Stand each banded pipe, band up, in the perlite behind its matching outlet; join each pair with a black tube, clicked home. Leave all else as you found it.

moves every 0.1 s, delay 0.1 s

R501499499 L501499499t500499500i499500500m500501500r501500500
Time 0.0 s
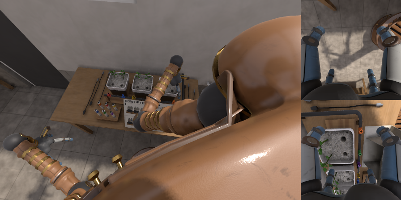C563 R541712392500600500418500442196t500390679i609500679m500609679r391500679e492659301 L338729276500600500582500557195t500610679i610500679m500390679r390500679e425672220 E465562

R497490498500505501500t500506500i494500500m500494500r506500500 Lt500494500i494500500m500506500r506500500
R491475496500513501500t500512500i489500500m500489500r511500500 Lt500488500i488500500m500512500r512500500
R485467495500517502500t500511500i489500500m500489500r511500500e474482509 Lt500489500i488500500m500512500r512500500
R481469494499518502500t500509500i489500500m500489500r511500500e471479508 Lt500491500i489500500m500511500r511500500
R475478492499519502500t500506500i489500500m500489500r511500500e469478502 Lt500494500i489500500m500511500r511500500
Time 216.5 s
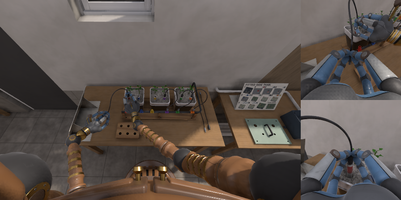C558 R453715401466493594568567530011t500489679i512502680m504519675r484493674e543671271 L416720357547535581573433486004t500509679i513498681m506485676r487502675e430670211 E500557

R503513494
hold
hold
hold
hold
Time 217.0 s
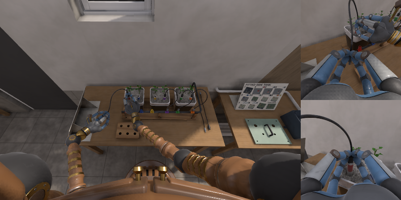C558 R454716400466493594568567529011t500489679i512503679m504519676r484494674e544672270 L416720357547535581573433486004t500509679i513498681m506485676r487502675e430670210 E500557

R502507496t500519488r514504491
R502505496t500510492i483497487m496488493r508504495
R502503495t500492499i503497496m496501500r495504502
R503502493t500483500i517497499m496510503r487504505
R505498486t500483500i518498500m496511503r485504505
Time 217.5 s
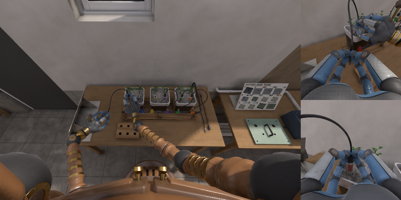C558 R454716398466495594569567529016t500484678i515502678m504520676r482493674e544672268 L416720357547535581573433486004t500509679i513498681m506485676r487502675e430670210 E500557

R508494479t500486501i517499502m496511504r486505505
R512492470499498501500t500495500i507500501m499505501r495504501 L502499498
R516492464499496502500m500501500r499503500 L504499499501499500500
R520494458497493504500t500501500i499500500 L513501503503497499500
R522496455496489506500r501500500 L522503507505496498500
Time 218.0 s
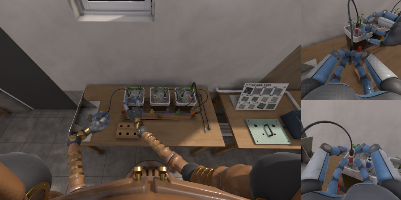C558 R460714384462497592566569530042t500469678i531500679m500531679r469500679e553675253 L417720357546534582573433486004t500509679i513499681m506485676r487501675e430670209 E500557

R528498457496489506500 L530504512508497497500t500478485i464501474m494525484r523499484
R534500462496490505500 L535504514510498497500t500477484i462501472m494527482r525499482
R539501470494491502500 L537504515510499496500i463502473r524498483
R543501476492493500500 L535505514509500495500t500479486i466502476m494523485r521498486
R546500479491495497500 L533506515509499495500
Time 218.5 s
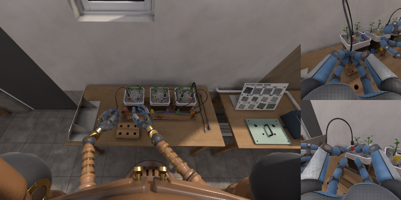C558 R476714364446505584556577532041t500470679i530500679m500531679r470500679e572674229 L434722365545517588569431478004t500509679i513499681m506485676r488502675e435671211 E500557

R548501478489495494500 L531509517510496495500
R548501477488496491500 L524512520509494495500
R547501477488498488500 L515515521507493496500
R545502478489500486500e521485470 L507515518505494497500t500477484i462502473m494527482r525499483
R541503479490502485500e510487469 L502513510503496499500t500474481i459502468m494530478r528499479
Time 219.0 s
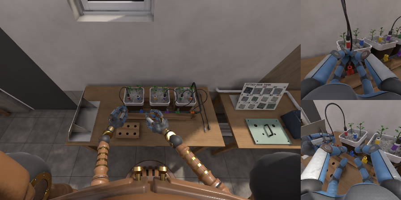C558 R502716352444532577567572519041t500470679i530500679m500531679r470500679e594667215 L446728375537499593566429473004t500509679i513498681m506485676r487501675e441674222 E500557

R534502482492503487500 L500509503501498500500t500475483i461502471m494528481r526499481
R525501486493504491500 Lt500479486i466501476m494523485r521498486
R515501491495503495500 L500500499
hold
hold
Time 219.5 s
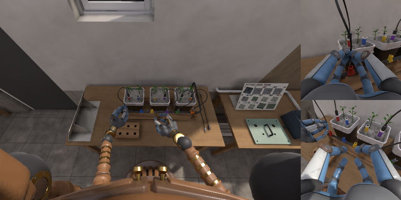C558 R517717345455550574579561507041t500470679i530500679m500531679r470500679e597662203 L446731378535498594566430474004t500508679i513498681m506485676r487501675e442675228 E500557

R500500500
hold
hold
hold
R499500498 L499500498
hold
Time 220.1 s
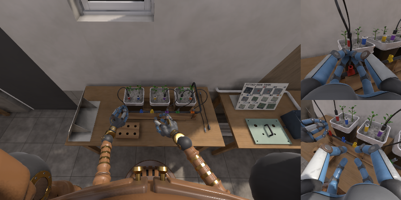C558 R517717345455550574579561507041t500470679i530500679m500531679r470500679e596662203 L446731377535498594566429474004t500508679i513498681m506485676r487501675e442675227 E500557

hold
R499499499
L501502500501500497500
L501506500502500495500
L501509500503500495500
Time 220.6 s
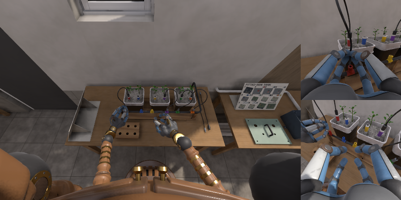C558 R516717345455550574579561507041t500470679i530500679m500531679r470500679e596662203 L446732377535496594564428473004t500508679i513498681m506485676r487501675e442675228 E500557

L501511499503500496500
L501511499
L500510499
L500511499t500478485i464502474m494525483r523498484
L499512499t500475482i460502470m494528480r526498480
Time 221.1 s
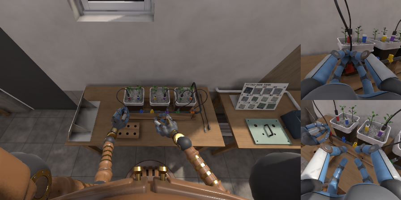C558 R516717345455550574579561507041t500470679i530500679m500531679r470500679e596662203 L447737378534491593560426470004t500509679i513499681m506485676r488502675e441676235 E500557

L499512498t500472480i457501466m494531477r529498478
L499513497t500470478i455501464m494532476r530497476
L498512496
L498511495t500470478
L498509495
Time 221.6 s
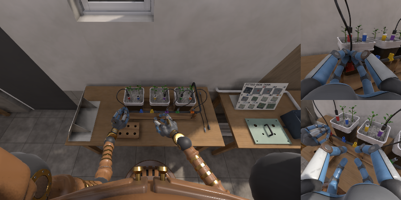C558 R516718345455550574579561507041t500470679i530500679m500531679r470500679e596662203 L446739378535489593560426469003t500509679i513499681m507487675r488503675e441676239 E500557

hold
hold
hold
hold
R519506496497504498500 L498506496t500475481i460501468m496528479r527497479
R540513491495508497500 L498505496t500493492i480501484m496513491r511497491
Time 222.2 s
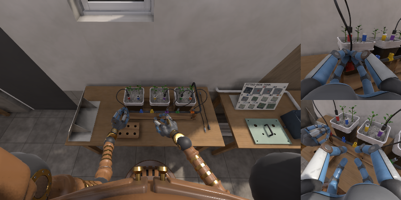C558 R517718345455551574579561506041t500470679i530500679m500531679r470500679e596662203 L446739378535489593560426469003t500509679i513499681m507487675r488503675e441676239 E500557

R548516489496511496500e493490475 L498503495t500510498i506501496m496493501r492497501
R547515489497514495500e482492473 L498501493t500518502i514500499m496485504r484497504
R544514489498515494500e472494473 L496498487t500518501i515499499m495483504
R540513489499516494500e462496475 L494494483t500511501i512500501m495487503
R539512492498517493500 L491493477t500502499i505500500m497496501
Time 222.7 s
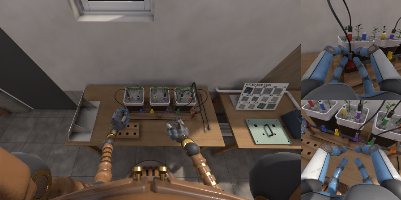C558 R544727339478559578583554483041t500470679i530500679m500531679r470500679e590657189 L445739374534492593560426471035t500528679i526500678m502473678r474500678e441675234 E500557

R540512495497517493500 L489492472t500499500m498500500
R541513498496517493500 L486490468i499500500m500502500e500495471
R542514501494518493500 L483489464e499493468
R544515504491517494500e466511516 L483489465i499500501
R547515506488515495500e481515524 L485490470
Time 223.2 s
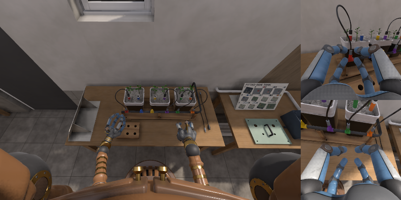C558 R567734338510566575578541453041t500470679i530500679m500531679r470500679e565659185 L438734357534492594561426472036t500528679i528500678m500472679r472500679e443673219 E500557

R550516507486513497500e492518532 L491493479
R551516508484511499500e500519538 L496496490
R551517510482508501500e506520545 L499499497
R551517513481504504500
R550516516481501506500
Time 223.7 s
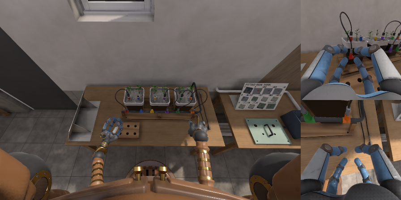C558 R595744342524583550568522430041t500470679i530500679m500531679r470500679e562668202 L434732350534492594561426471036t500528679i528500679m500472679r472500679e443671211 E500557

R548515518482498508500 L500499500
R545514518484497509500
R541513517486496508500
R540513516488496508500
R539513516489497507500
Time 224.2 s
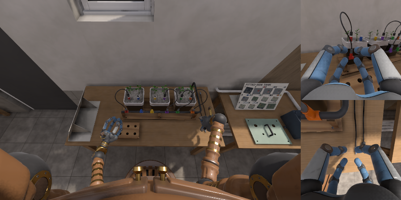C558 R619754350509597524570511429041t500470679i530500679m500531679r470500679e565676237 L434731350534492594561426471036t500528679i528500679m500472679r472500679e443671211 E500557

R539514516489498506500
R533517514490499504500
R525521511491500501500
R516518506493501499500
R506511502
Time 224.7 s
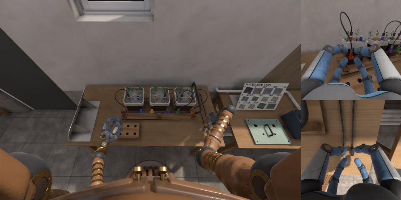C558 R636764357498600506571506430041t500470679i530500679m500531679r470500679e571672272 L434731349534492594561426471036t500528679i528500679m500472679r472500679e442671210 E500557

R501505498499501498500
hold
hold
R499499500
hold
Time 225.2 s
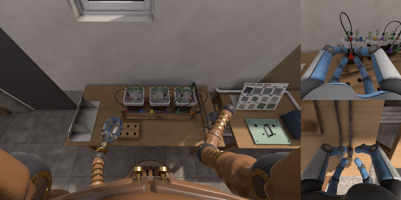C558 R637766357500600504570503429041t500470679i530500679m500531679r470500679e573670277 L434731349534492593561426471036t500528679i528500679m500472679r472500679e443671210 E500557

hold
hold
L499500499
hold
L499500500
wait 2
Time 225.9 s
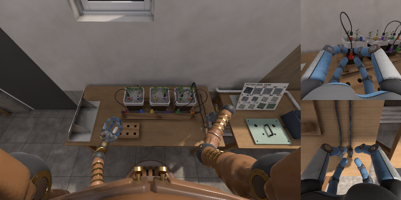C558 R637766357500600504570503429041t500470679i530500679m500531679r470500679e572670276 L434732350534492593561426471036t500528679i528500679m500472679r472500679e443671211 E500557

R499507500500499500500
R499514500
R499517499500499500500
R499517499
R499516499
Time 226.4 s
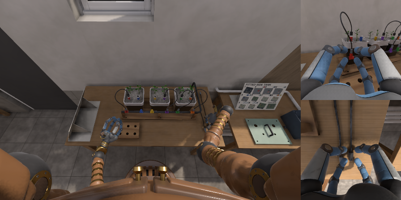C558 R637772357500600504571503430041t500470679i530500679m500531679r470500679e573670278 L434732349534492593561426471036t500528679i528500679m500472679r472500679e443671211 E500557

R500513499
R500509499
R499505499
R499502499
hold
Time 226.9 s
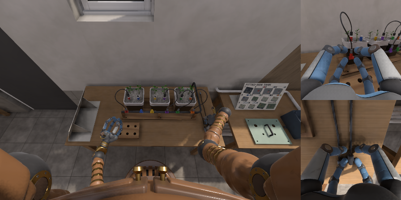C558 R637778357500600504571503430041t500470679i530500679m500530678r470500678e575669281 L434732350534492593561426471036t500528679i528500679m500472679r472500679e443671211 E500557

hold
Rt500505500i496500500m500496500r504500500
hold
Rt500505500i496500500
Rt500505500i495500500m500496500r504500500
Rt500505500m500501500r499500500
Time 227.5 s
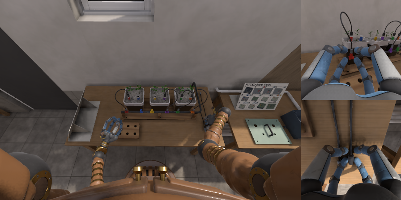C558 R637778357500600503571503430033t500475679i526500679m500527678r473500678e575669281 L434732350534492593561426471036t500528679i528500679m500472679r472500679e443671211 E500557

Rt500505500i495500500
Rt500505500i495500500m500502500
Rt500505500i495500500
Rt500505500i495500500m500502501r498500501
Rt500505500i495500500
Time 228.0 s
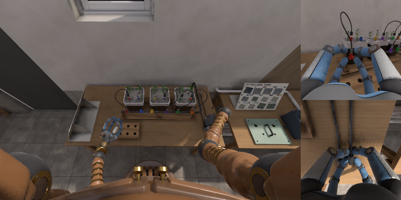C558 R637778357500600504571503430025t500483679i520500679m500528678r473500678e575669281 L434732350534492593561426471036t500528679i528500679m500472679r472500679e443671211 E500557

Rt500505500i495500500
Rt500506500i494500500
Rt500506499i493499499
Rt500503499i497499499
Rt500507496i491499495m500493498r506500498
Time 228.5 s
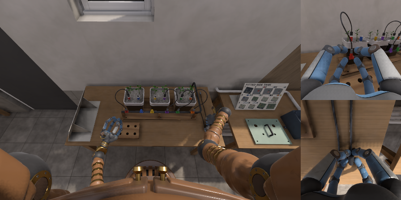C558 R637777358500600504571503430023t500487681i516501681m500529679r472500679e575669281 L434732350534492593561426471036t500528679i528500679m500472679r472500679e443671211 E500557

Rt500510494i486499492m500488495r512500495
Rt500512493i483498491m500485494r514500494
hold
R499497497 L501500498499501501500
R499489497 L503501497498503503500
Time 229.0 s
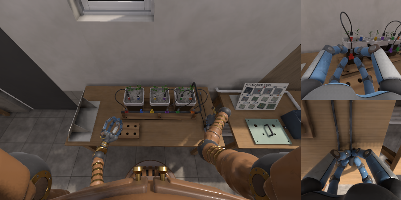C558 R637778357500600504571503430017t500489679i514502679m501525678r478499677e575669281 L434732349535492593561426471036t500528679i528500679m500472679r472500679e443671211 E500557

R500476495502500500500t500509495i487498493m499491496r506501497 L505502497496504506500
R500465490506500500500t500508496i489498494m499493497r504501498 L507504496494505508500
R499459482509500500500t500509495i488498493m499492496r506501497 L509505495494506508500
R499454476513499500500t500510495i486498493m499490495r507501497 L509504495494506508500
R500452472515499501500t500511494i485498492m499489494r509501496 L509504496493506508500
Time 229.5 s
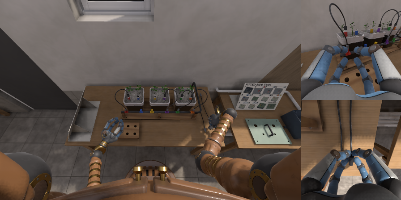C558 R637761352501599514571510430017t500489679i515502679m501525678r478499677e570673267 L438734348543505590567431472036t500528679i528500679m500472679r472500679e440670207 E500557

R500452471516499501500 L509504496493506509500
R500452472516499501500 L508505496493506509500
R501452472516499501500 L508504496493506508500
R501451472516499501500 L509504496493507508500
R500451472517499501500 L509505496494507509500
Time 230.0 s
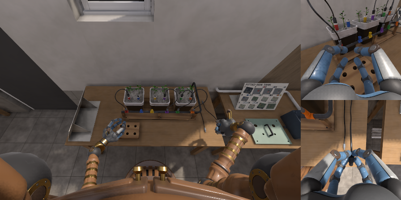C558 R637735339500591542572529437016t500490679i514503679m502525677r479498676e565676237 L444737346551524583574439472036t500528679i528500679m500472679r472500679e434668203 E500557

R499452472517499502500 L509504496494506509500
R500452471517499502500e489492461 L509504496493506508500
R500452473516499501500 L510504496493507508500
R498451476514497501500 L510504496494507509500
R493452482512494502500 L509505497494506509500
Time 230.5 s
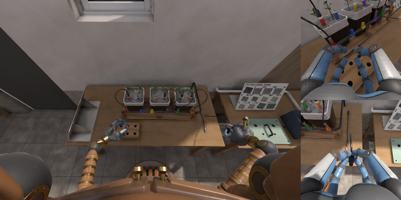C558 R637708326498575566573547450016t500490679i514503679m502525677r479498676e559672216 L449741344555542572580448469036t500528679i528500679m500472679r472500679e427667201 E500557

R486453490508489502500 L509505497494506508500e488499503
R477458496505485502500 L510504497494507508500
R465467501503483502500 L510505497494507509500
R457478502502482502500m498489495 L510505497494506509500
R451488502502482502500 L510505496494506509500
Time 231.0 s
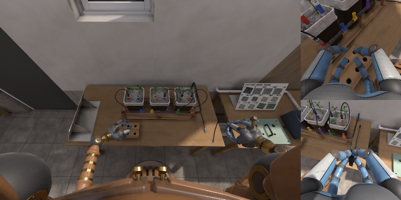C558 R624687322480567571580553473016t500490679i514503679m502525677r479498676e559671213 L454744342555558560583458464036t500528679i528500679m500472679r472500679e422666203 E500557

R447495502502482502500 L510504497494506509500
R446499502502483502500 L510504496494507509500
R446502502502482502500e503495484 L510504497494507509500
R446502503502482502500 L510505497493506509500
R446502503502483502500 L510505497493506510500
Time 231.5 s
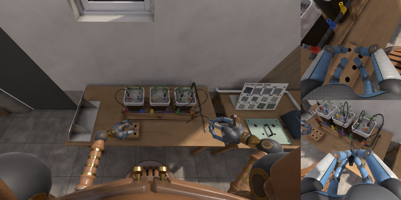C558 R595685324457565563583555501016t500490679i514503679m502525677r479498676e559669205 L460748340550573546585468458036t500528679i528500679m500472679r472500679e422668207 E500557

R446503503501483502500 L510504497494506510500
R446502503501483502500 L511505497494506509500
R446502503502483502500 L510505496494506509500
R446502502502483501500i485497492 L510505497494506510500
R446502502502483501500 L511505497494506510500
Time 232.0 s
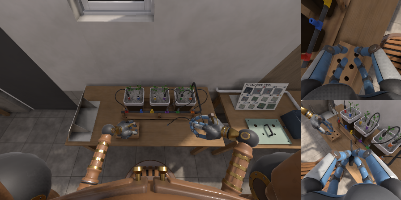C558 R564687325438562548578557527016t500490679i514503679m502525677r479498676e561667202 L465751338541586532585478452036t500528679i528500679m500472679r472500679e423670213 E500557

R451505503501484501500 L511504497494506509500
R460511503500485500500 L510504497494505509500
R477521503499488498500 L511505497494506510500
R498534502498492496500 L511505496493506510500
R514542502498494494500 L511505496493506510500
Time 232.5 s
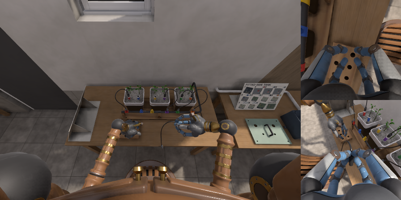C558 R544694326428563530569556547016t500490679i514503679m502525677r479498676e566669206 L471754336527594518582487444036t500528679i528500679m500472679r472500679e426673222 E500557

R523544502498495492500 L511505496494506509500
R529542502497496490500 L511505497494505509500
R534538503497496490500 L511505496493505509500
R538535503497496489500 L510504497494505508500
R540534503497496488500 L507503498495505507500
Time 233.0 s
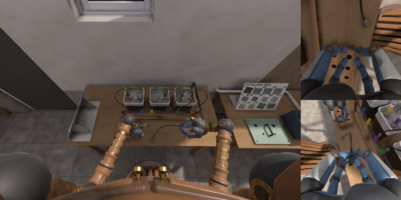C558 R560718328436574521572547551016t500490679i514503679m502525677r479498676e567672215 L476758334512599505577494437036t500528679i528500679m500472679r472500679e431675233 E500557

R541533502496496488500 L507503497496503505500
R541532502496496488500 L507502498
R542531503497496488500 L514504500
R543529503498496487500 L527507501
R545526503498496487500 L540511502
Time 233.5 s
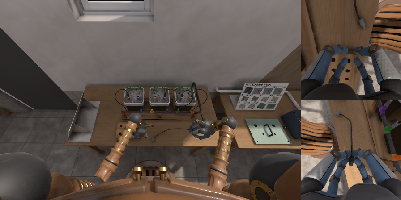C558 R583736329451586512576536555016t500490679i514503679m502525677r479498676e569674228 L482760333506600500576496435036t500528679i528500679m500472679r472500679e435676238 E500557

R546525503497496487500 L547513502
R546525503497496487500 L543511502
R544526503498496487500 L531508501
R535527502498497487500 L518504500
R522530501498497488500 L506501499
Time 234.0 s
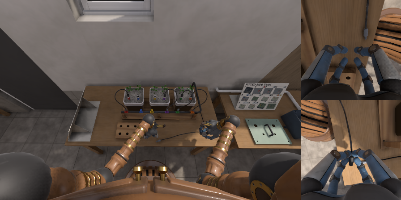C558 R607752331469595505577522560016t500490679i514503679m502525677r479498676e567676242 L502766334505600500576496435036t500528679i528500679m500472679r472500679e442676248 E500557

R509527500499498490500
R501519499500499493500
R498509500
R498503499
R499500499500500499500t500507496i489497494m498493497r503502498
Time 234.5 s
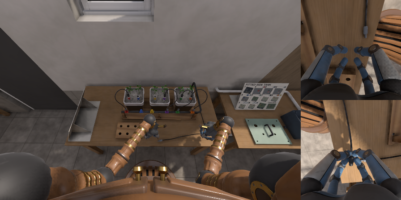C558 R612763331480598502577514562016t500490679i514503679m502525677r479498676e567676245 L503766334506600500576496435036t500528679i528500679m500472679r472500679e443676249 E500557

hold
hold
hold
hold
R499498500
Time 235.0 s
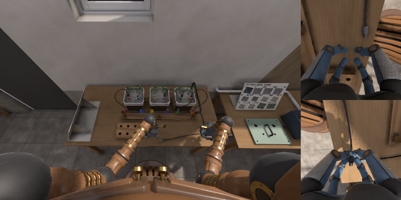C558 R612763331481598502577514562016t500490679i514503679m501525678r478498676e567676245 L503766334506600500576496435036t500528679i528500679m500472679r472500679e443676249 E500557

hold
hold
hold
L514502491500498500500
L529504483500496500500
L535505480501495500500
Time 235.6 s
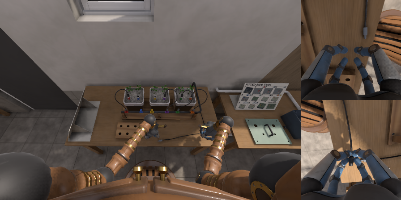C558 R612763331481598502577514562016t500490679i514503679m501525678r478498676e567676245 L506767333506600500576495436036t500528679i528500679m500472679r472500679e444676249 E500557

L534505480501495500500
L531506482500495500500
L525507485500496499500
L515509490500498499500
L505512494
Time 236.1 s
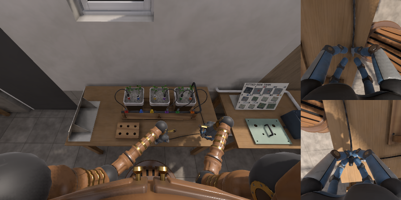C558 R611763331481598502577514562016t500490679i514503679m501525678r478498676e567676245 L523770324505600501582497443036t500528679i528500679m500472679r472500679e448675251 E500557

L501513498
L500514499
L500511500
L499507499
L499503499
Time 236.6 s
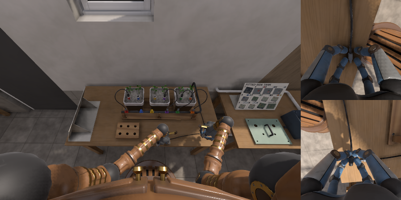C558 R612763331481598502577514562016t500490679i514504679m501525678r478498676e567676245 L525777323505600501582496443036t500528679i528500679m500472679r472500679e450675253 E500557

hold
hold
Lt500495500i494500499m500504500r504500500
hold
Lt500495500i495500500
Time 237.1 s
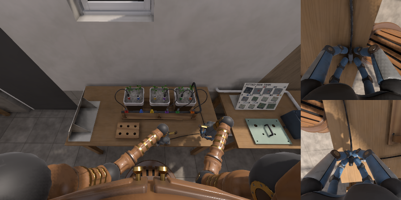C558 R612763332481598502577514562016t500490679i514504679m501525678r478498676e567676245 L525778323505600501582496443032t500525679i525500679m500474678r474500678e450675253 E500557

Lt500495500i496500500m500504501r504500501
Lt500495500i496500500
Lt500495500i495500500m500504501r504500501
Lt500495500i495500500m500499500r499500500
Lt500495500i495500500
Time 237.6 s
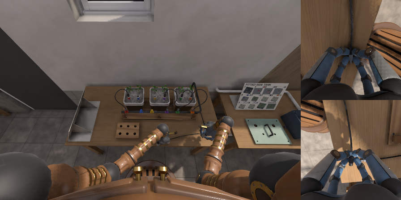C558 R612763332481598502577514562016t500490679i514504679m501525678r478498676e567676245 L525777323505600501582496443020t500518679i518500679m500479679r479501679e450675254 E500557

Lt500495500i495500500
Lt500501500i494500500
Lt500494496i491500495m500509496r509500496
Lt500483490i476501484m500524487r524500487
Lt500473482i464501471m500537475r537500475
